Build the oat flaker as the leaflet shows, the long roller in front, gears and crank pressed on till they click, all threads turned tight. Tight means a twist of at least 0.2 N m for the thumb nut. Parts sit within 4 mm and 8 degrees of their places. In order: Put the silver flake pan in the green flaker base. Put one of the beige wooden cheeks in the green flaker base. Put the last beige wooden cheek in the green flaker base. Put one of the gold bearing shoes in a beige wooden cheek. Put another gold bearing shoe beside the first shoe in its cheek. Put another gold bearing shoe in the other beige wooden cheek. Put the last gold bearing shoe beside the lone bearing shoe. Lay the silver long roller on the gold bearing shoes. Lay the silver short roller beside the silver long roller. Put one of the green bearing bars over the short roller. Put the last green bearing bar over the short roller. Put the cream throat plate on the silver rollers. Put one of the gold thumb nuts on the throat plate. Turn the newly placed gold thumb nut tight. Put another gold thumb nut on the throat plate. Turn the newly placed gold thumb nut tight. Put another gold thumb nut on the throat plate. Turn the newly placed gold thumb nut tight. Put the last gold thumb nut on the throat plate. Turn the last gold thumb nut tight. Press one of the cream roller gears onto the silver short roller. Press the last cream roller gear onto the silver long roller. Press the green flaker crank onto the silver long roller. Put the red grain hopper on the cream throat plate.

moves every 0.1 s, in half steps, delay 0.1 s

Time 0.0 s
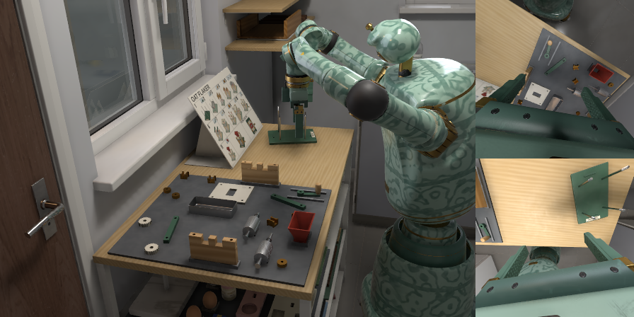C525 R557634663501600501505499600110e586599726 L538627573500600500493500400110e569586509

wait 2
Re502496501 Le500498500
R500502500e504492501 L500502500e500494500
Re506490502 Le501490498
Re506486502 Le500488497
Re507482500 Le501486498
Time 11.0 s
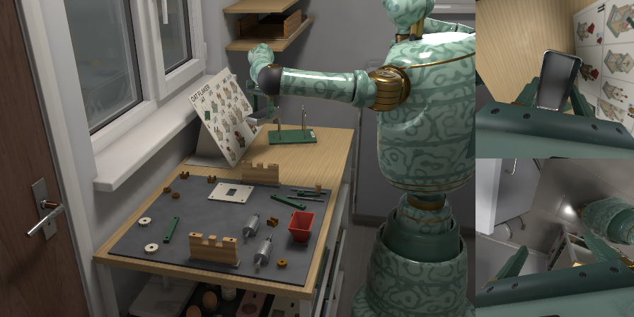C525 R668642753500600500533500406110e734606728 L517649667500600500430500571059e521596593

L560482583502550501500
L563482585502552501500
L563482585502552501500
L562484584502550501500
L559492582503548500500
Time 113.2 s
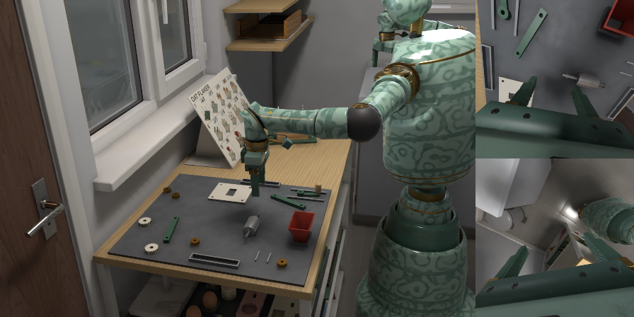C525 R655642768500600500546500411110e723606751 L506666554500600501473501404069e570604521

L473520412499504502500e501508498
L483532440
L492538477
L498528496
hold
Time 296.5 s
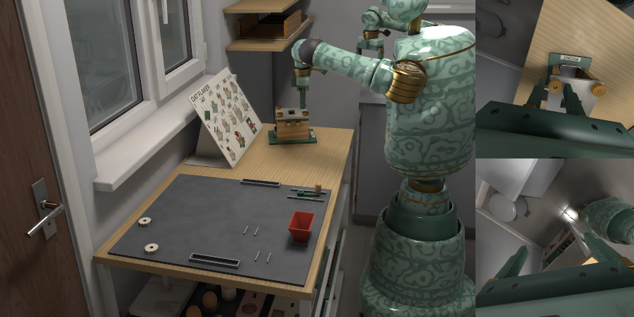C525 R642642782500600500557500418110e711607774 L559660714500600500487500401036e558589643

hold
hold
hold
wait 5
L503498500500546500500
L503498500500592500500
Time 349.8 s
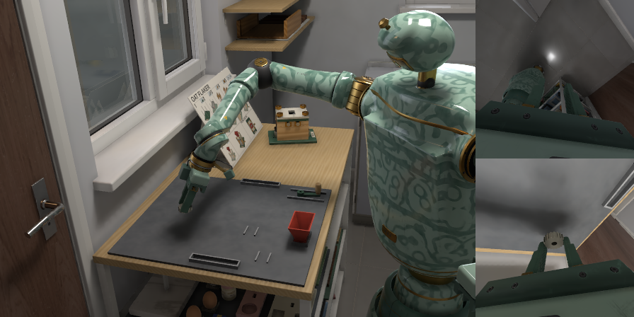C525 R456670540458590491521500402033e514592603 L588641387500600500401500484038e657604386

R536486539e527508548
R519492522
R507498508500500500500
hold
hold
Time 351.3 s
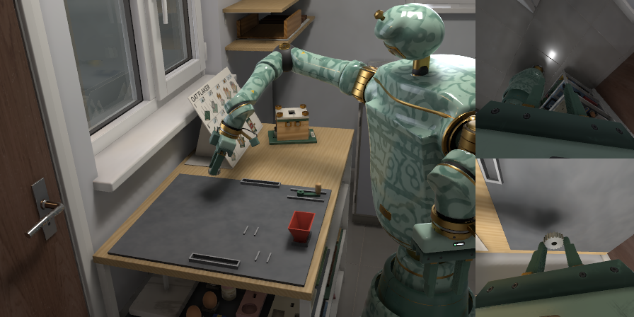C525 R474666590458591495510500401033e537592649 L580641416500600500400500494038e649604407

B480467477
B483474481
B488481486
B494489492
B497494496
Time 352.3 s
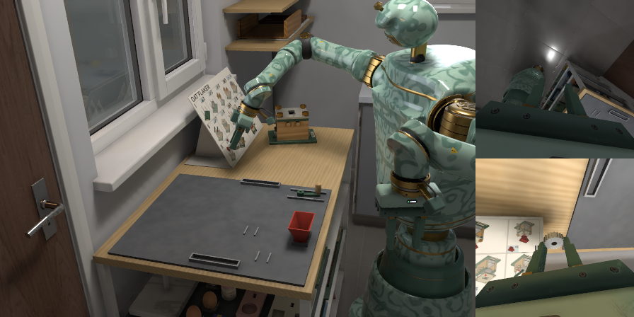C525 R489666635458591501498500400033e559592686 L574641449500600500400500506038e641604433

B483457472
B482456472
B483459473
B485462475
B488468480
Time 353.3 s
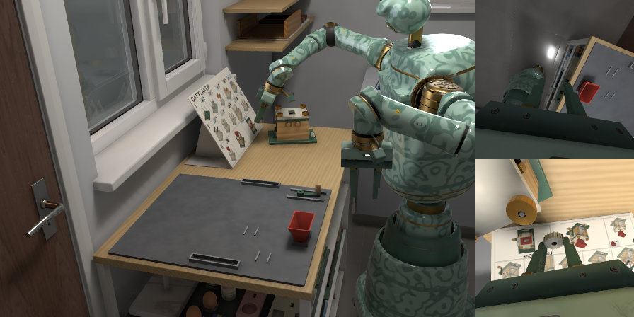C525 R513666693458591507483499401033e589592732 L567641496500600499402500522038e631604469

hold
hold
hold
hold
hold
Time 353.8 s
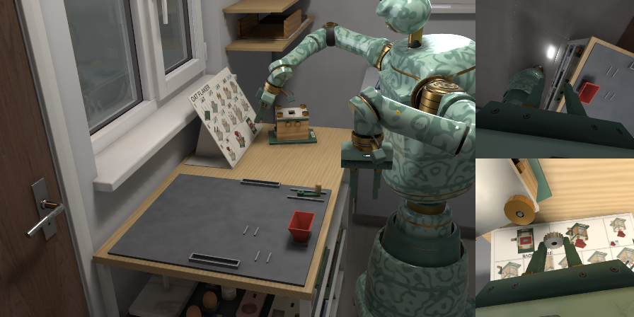C525 R512666693458591507483500401033e589592732 L567641496500600500402500522038e631604469

hold
R500500523485500506500
R502502547469500512500
R507502570454498515500
R510502583442498517500
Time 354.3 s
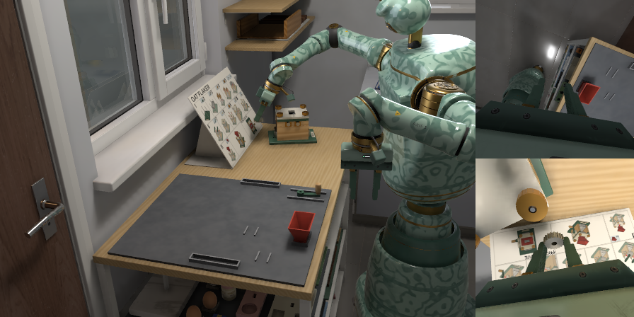C525 R512667697455589497483488402033e596596736 L567641495500600500402500521038e631604469

R518500586440498517500
R525498584441498515500e574546521
R537496580439496511500e556542512
R552496577437494510500e540526507
R568492559437492510500
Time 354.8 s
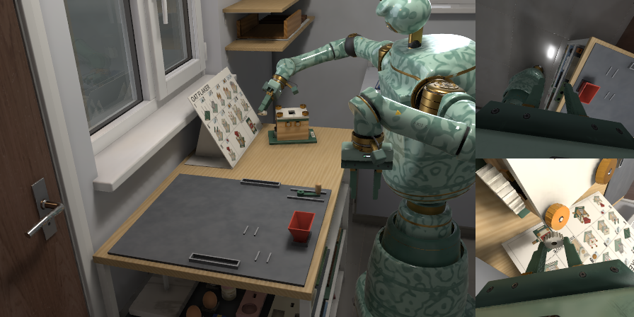C525 R519667721445565447489432427033e619609745 L567641496500600500402500521038e632604469

R584490541436490509500
R596492525435486506500
R602496514435484503500
R591506509440482500500
R572518504448482499500
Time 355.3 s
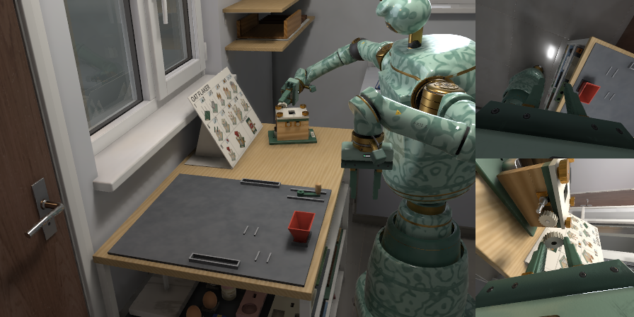C525 R541666730449526418497404472033e623613746 L567641496500600500402500521038e631604469

R539524492463486500500
R508526479478492499500
R497518480488494499500
hold
hold
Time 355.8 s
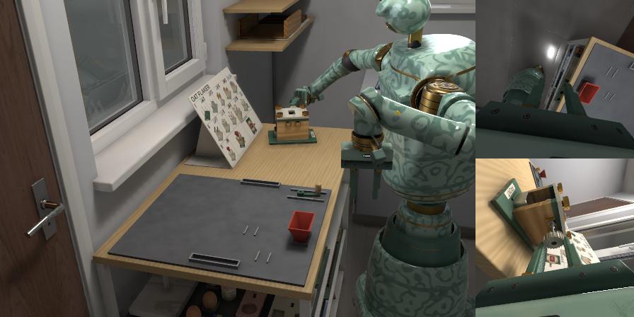C525 R550671729457500410498400501033e615623742 L567641496500600500402500521038e631604469

hold
hold
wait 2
R500498497
hold
hold
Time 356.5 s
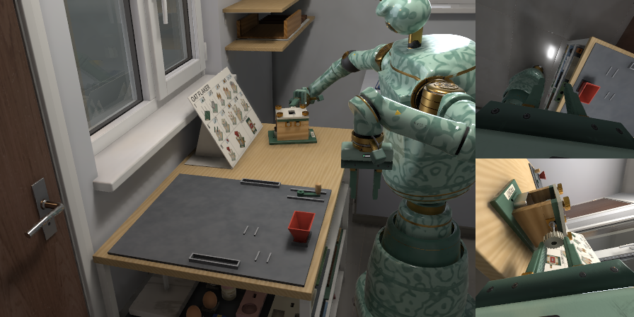C525 R550671728458500409498400501033e615623742 L567641496500600500402500521038e631604469

hold
R501500498
R504500495
R506498492503500500500
R506498489
R503498490
R501498488
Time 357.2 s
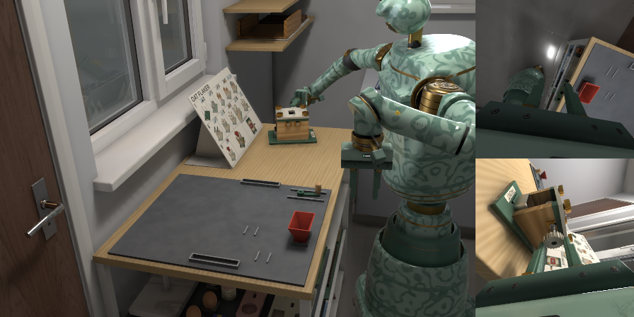C525 R551671727457501410498400500033e616622743 L567641496500600500402500521038e631604469

R501498488
R500498490
R500498490
R501500488
R501500488
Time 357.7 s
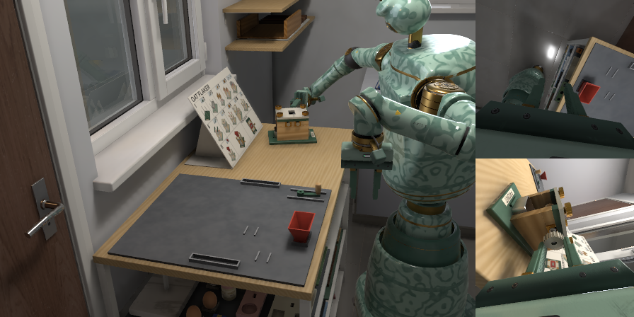C525 R551671724457501410498400500033e618620744 L567641496500600500402500521038e631604469

R501500488
R500498490
R500500487
R501500486
R501498488
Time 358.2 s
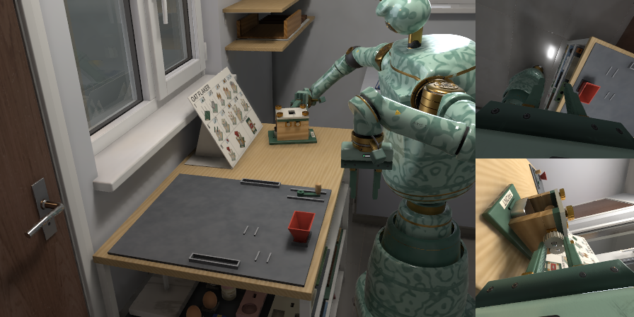C525 R551671720457501410498400500033e619619744 L567641496500600500402500521038e631604469

R501498488
R500500490
R501500488
R501500498
hold
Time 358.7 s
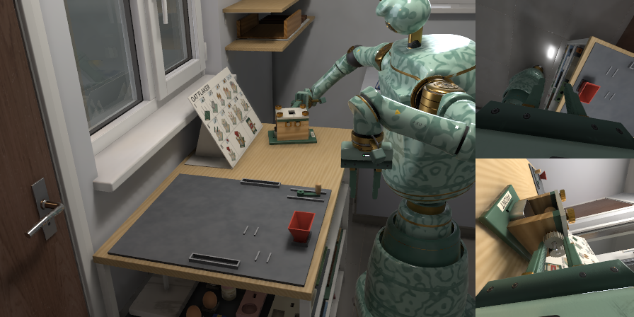C525 R551671719456501410498400500033e620619744 L567641496500600499402500522038e631604469

R501498498
hold
hold
hold
R500500487
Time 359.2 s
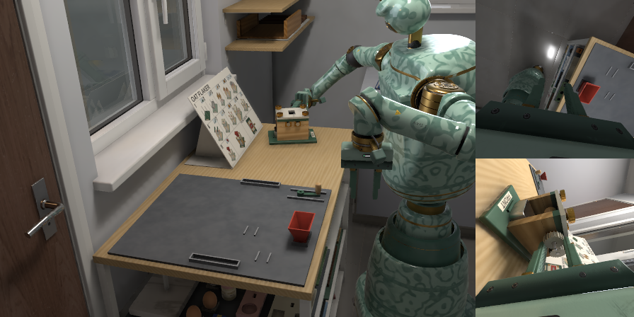C525 R551671719457501410498400500033e620619744 L567641496500600500402500521038e631604469

R500500477
R502500477
hold
hold
hold
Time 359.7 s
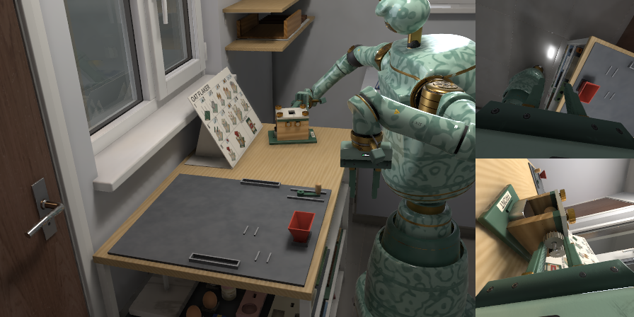C525 R551671719456501410498400500033e621618745 L567641496500600499402500522038e631604469

hold
R501500488
R501500498
R501500506
R501500508
R501500508
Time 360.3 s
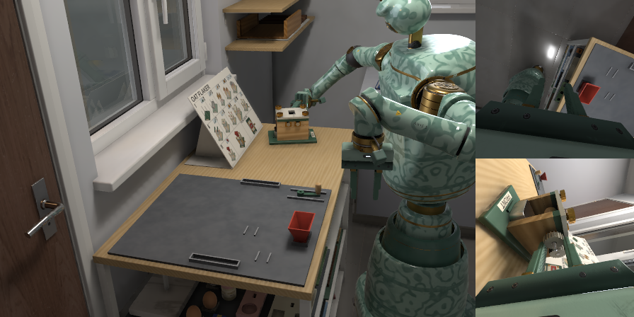C525 R551671719458501409498400500033e619619744 L567641495500600500402500521038e632604469

R501500506
hold
hold
R501500498
R502500494
R502500494
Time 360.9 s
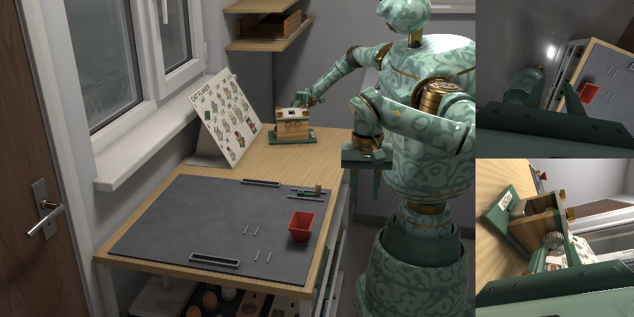C525 R551671719457501410498400500033e619619744 L567641496500600500402500522038e631604469

R501500496500500500512
hold
hold
hold
hold
hold
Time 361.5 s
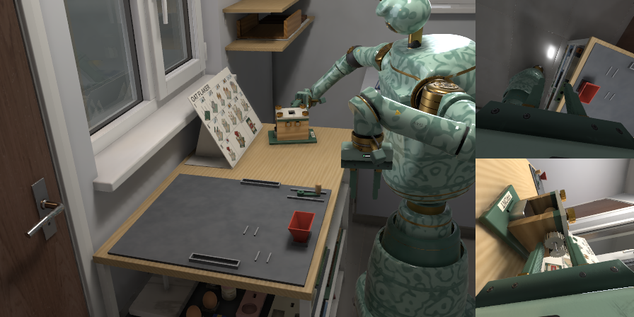C525 R551671719457501410498400500045e620619744 L567641496500600500402500521038e631604469

R504498505
R513498522
R520496540501500498500
R520478540504500491500
R516454529507500480500
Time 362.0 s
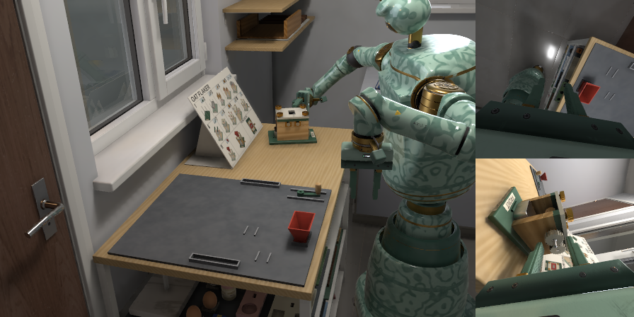C525 R553671723457502410497400500045e620619744 L567641496500600500402500521038e631604469

R508432509512502467500
R502422487516504459489
R494426461518506456500
R487446440518508456500
R483466422518512456500
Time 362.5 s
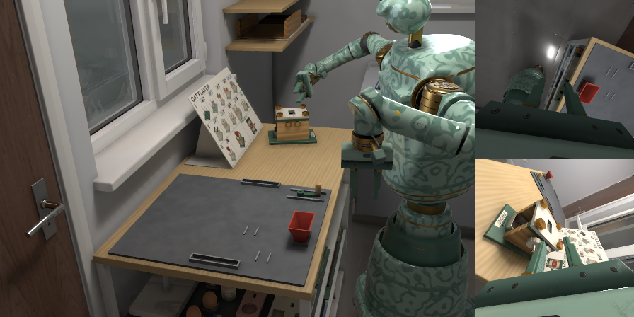C525 R554654723459525413467406488034e636605746 L567641496500600500402500521038e631604469

R480486410519514454500
R479502404519516454500
R478514403519520454500
R479520404521522456500
R481526406521524458500
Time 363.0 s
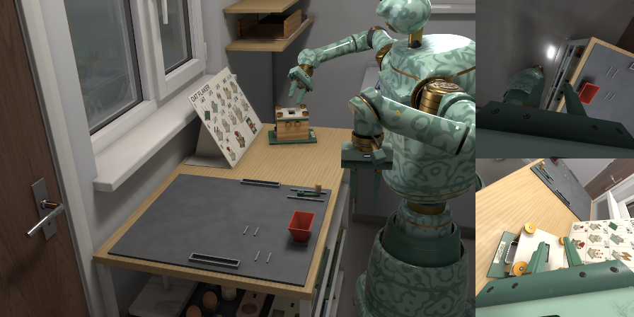C525 R549651698465557426429432480034e638602746 L567641496500600500402500521038e631604469

R478528406523528460500
R479530409523530462500e403540489
R477530410525532464500
R479528409526532465500
R480528410526534469500
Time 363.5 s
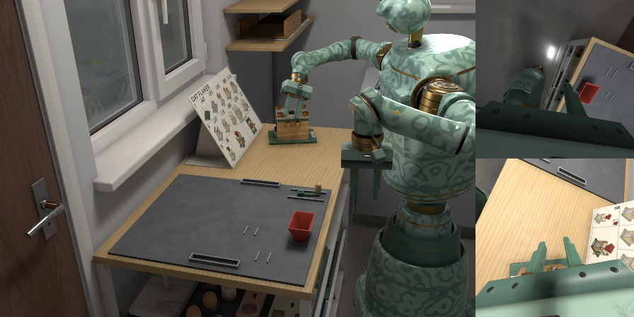C525 R543659672476582448406467490034e614611744 L567641496500600499402500521038e631604469

R479526409527536470500
R480526410529536472500
R483526407529536474500e371496395
R483528410530534477500
R485528416529532482500
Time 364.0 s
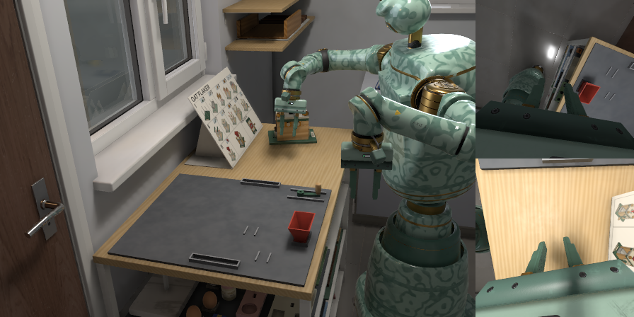C525 R538667647490597479402494516034e578616723 L567641496500600499402500522038e631604469

R491532436524528485500
R494530458517520490500
R497518480511510496500
hold
hold
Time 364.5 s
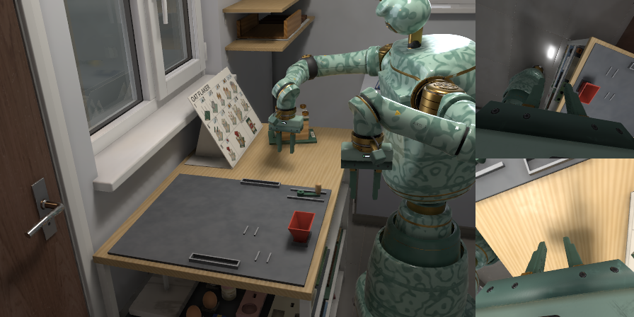C525 R535674632500600501407500537034e562616700 L567641496500600500402500522038e631604469

R502500501
hold
hold
B500499501
B498494510
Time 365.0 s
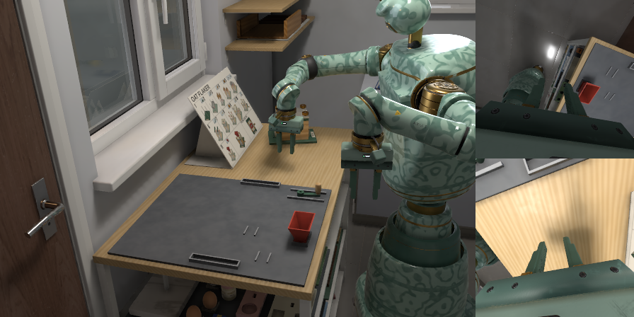C525 R535674632500600501407500537034e562616700 L567641496500600500402500521038e631604469

B494485527
B490476543
B488470554
B488467559
B489470554
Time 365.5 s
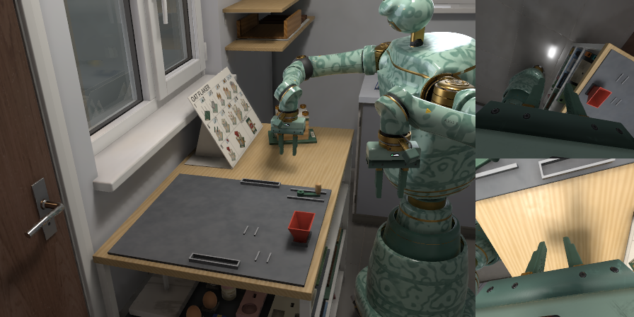C525 R537674628500600500403500525034e555616698 L586641496500600500400500509038e652604477

B491476543
B494485527
hold
hold
hold
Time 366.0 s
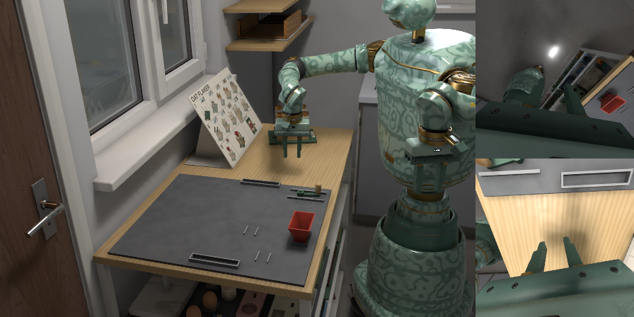C525 R540674623500600500401499512034e548616695 L605641499500600500400500496038e674604489

hold
hold
hold
hold
R502494474
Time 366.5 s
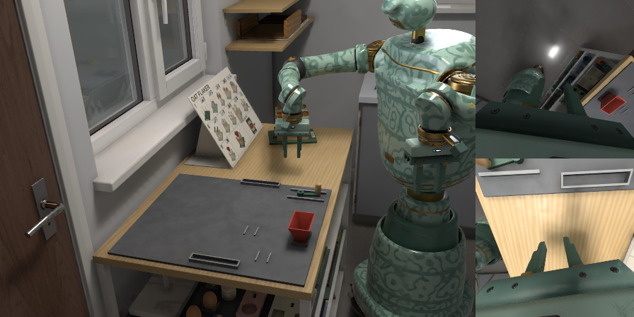C525 R539674623500600500401500512034e548616695 L605641498500600500400500496038e674604489

R503488447
R505484421
R507482405
R507480398
R505482396
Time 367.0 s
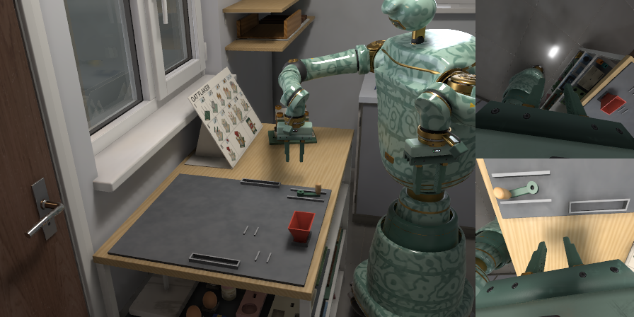C525 R540672607500600501401500512034e547615679 L605641498500600500400500496038e674604489

R505490401
R505502414498502499500
R503520447
R500532480499500502500
R500524497
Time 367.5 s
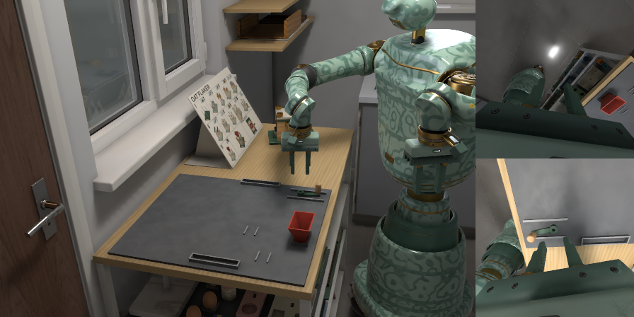C525 R541671583501600501401501513034e552614655 L605641498500600500400500496038e674604489

hold
R500500500
hold
R500502500
R503518500
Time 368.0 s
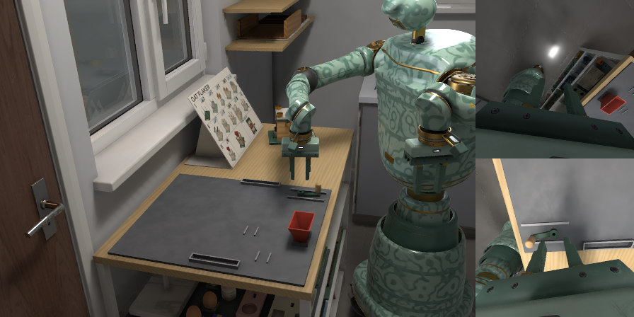C525 R541675583500600501401500513034e553616654 L605641498500600500400500496038e674604489

R504534498
R501544498
R500546500
R502540501
R500526500
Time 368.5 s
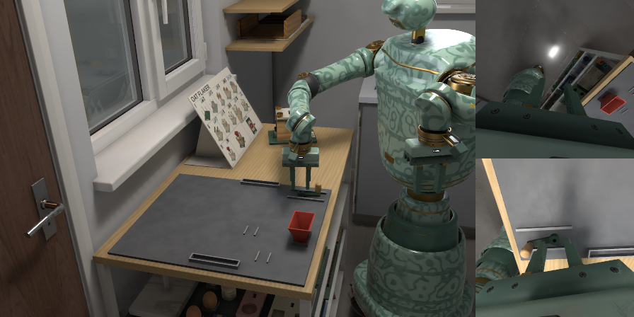C525 R542684582500600501401500513034e554621653 L605641498500600500400500496038e674604489

R500512500
hold
R502500501
R502500501499500502466
hold
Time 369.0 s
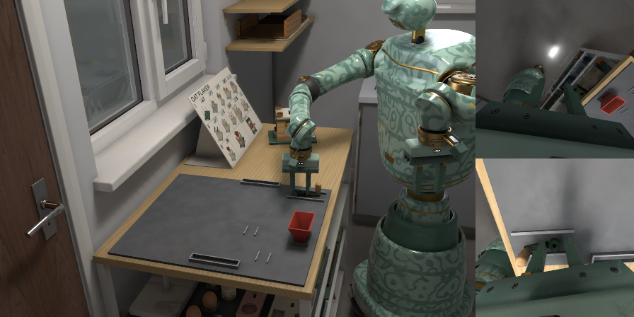C525 R542688582500600500401500513034e555623653 L605641498500600500400500496038e674604489

hold
hold
R499486502498500499500
R499460502497498498500
R499436514490490500500
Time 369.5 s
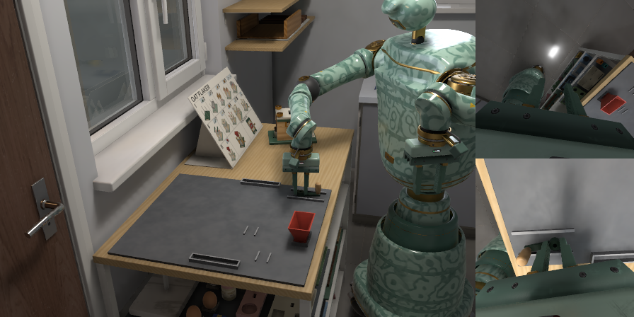C525 R542686582499600500401499513021e554623654 L605641498500600500400500496038e674604489

R498424536483480502500
R494426561478476503500
R493442582476474502500
R491456596475472504500
R491468598475472506500
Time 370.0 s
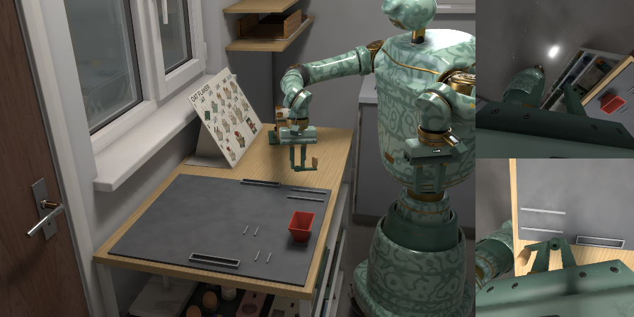C525 R540669594499599483400498496021e548617676 L605641498500600500400500496038e674604489

R491474601477474508500
R492476604477474508500
R495476604476474509500
R496476605476474512500
R497474603476474512500
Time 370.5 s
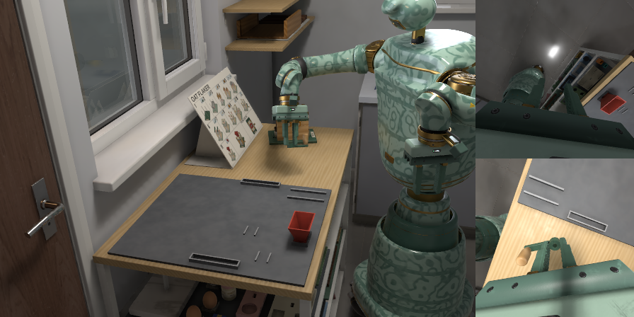C525 R538661622499592460405487473021e555620714 L605641498500600500400500496038e674604489

R500474603476476512500
R502476604476476515500
R505474604475476516500
R506474602475478516500
R509474602475480516500
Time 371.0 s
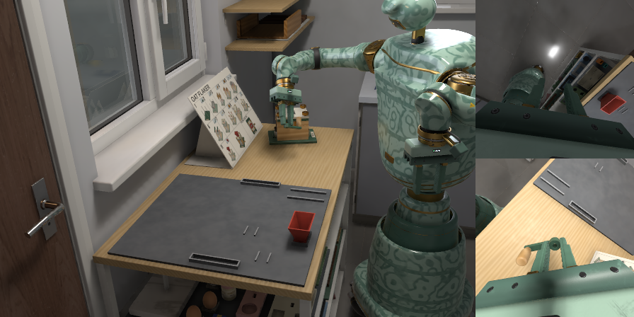C525 R538654650499579439416466457021e578617744 L605641499500600500400500496038e674604489

R510472603476480519500
R513472602476480519500
R515474599476480519500
R518472599474482521500
R521472598474482521500
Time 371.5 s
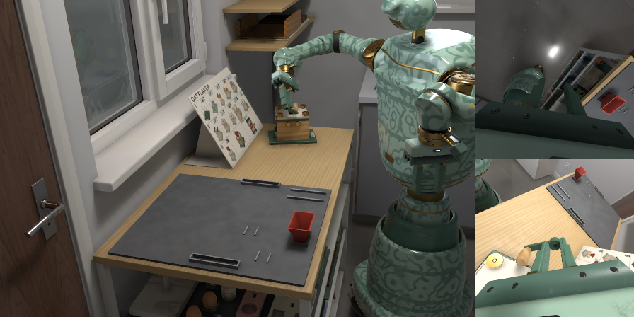C525 R540647679499562422432442455021e604604757 L605641498500600500400500496038e674604489

R524474601475484524500e550474507
R527476600475484524500
R527478600475486524500
R526488602475486524500
R525500599475488524500
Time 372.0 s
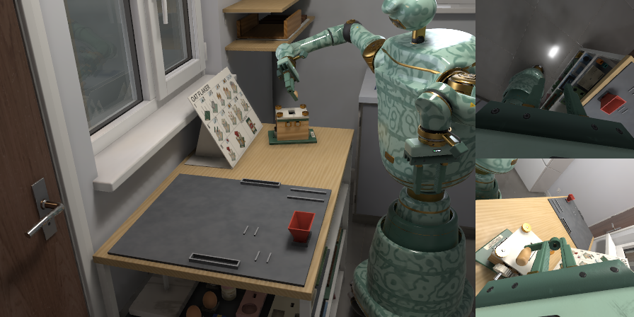C525 R546640707498542409454419464021e617596759 L605641499500600500400500496038e674604489

R523516592475490524500
R521536581476490525500
R515560556478492523500
R507584530476494522500
R502596511475494524500
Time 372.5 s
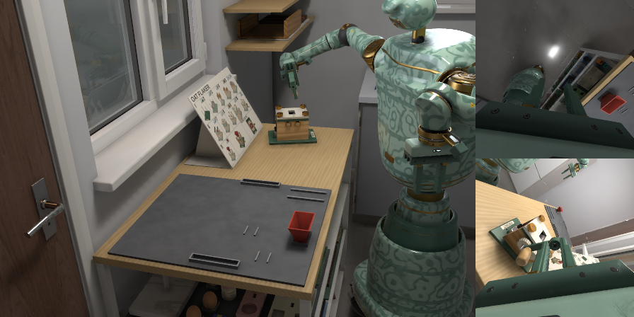C525 R552649731498518402480403483021e609604759 L605641498500600500400500496038e674604489

R500600500476494525500
R500590490482496521500
R500560477489498512500
R502534477495500504500
R502514487
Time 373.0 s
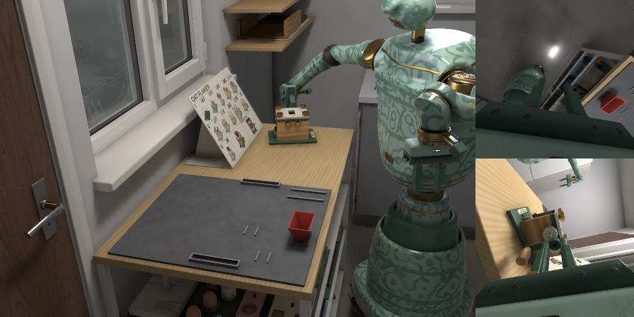C525 R552669731499501400498400499021e597620754 L605641499500600500400500496038e674604489

R501504496500498500500
hold
hold
hold
R502500497
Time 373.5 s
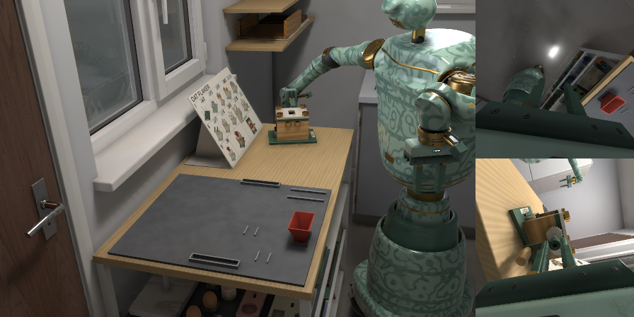C525 R552670729499500400498400500021e596621753 L605641498500600500400500496038e674604489

R503500492500498500500
R504500491
R503498490
R503500490
R500500490
